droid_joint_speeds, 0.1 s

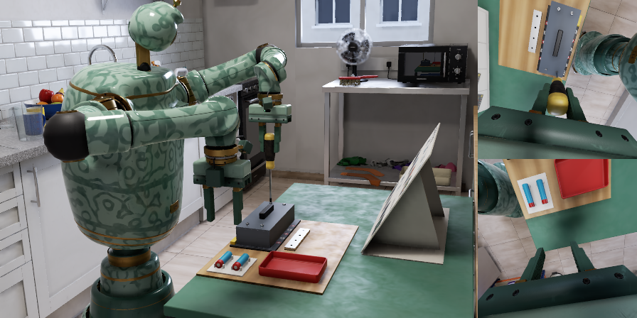R joints 117 73 -103 121 -119 109 -72, 417 -338 177, 0 1 -100, 99 -11 0, 50. L joints 123 34 -100 117 -100 97 -44, 412 100 226, -1 -6 -100, -100 8 0, 29. Torso joints 275. Base. Camera 768 -1375 568, -28 93 -24, 96 28 -3

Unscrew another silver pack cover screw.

[0.00, 0.00, 0.00, 0.00, 0.00, 0.00, 0.00, 0.54, -0.10, 0.01, 0.13, 0.04, -0.16, 0.10, 2.05, 0.83, 0.000, 0.000, 0.000, 0.00]
